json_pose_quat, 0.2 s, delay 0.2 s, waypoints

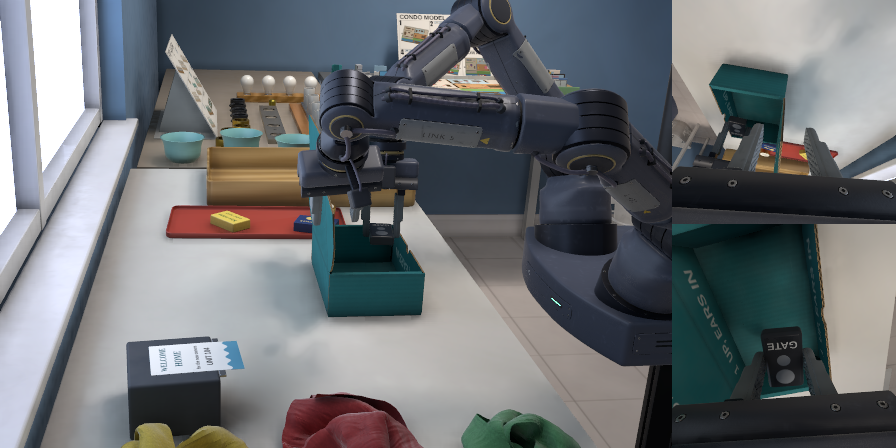R 497 31 117, 2 14 -99, -99 14 0, 40. L 605 208 206, -5 -56 -82, 100 2 -8, 45. Base. Camera 792 1366 596, -15 -93 -33, -99 15 4
{"right": {"position": [0.497, 0.031, 0.117], "rotation": [0.052, -0.653, 0.754, 0.047], "gripper": 0.040}, "left": {"position": [0.605, 0.208, 0.206], "rotation": [0.183, 0.659, 0.692, -0.233], "gripper": 0.045}, "base": [0.000, 0.000, 0.000]}

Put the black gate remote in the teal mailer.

{"right": {"position": [0.493, 0.072, 0.077], "rotation": [0.049, -0.703, 0.707, 0.050], "gripper": 0.037}, "left": {"position": [0.605, 0.207, 0.206]}, "base": [-0.001, 0.000, 0.000]}
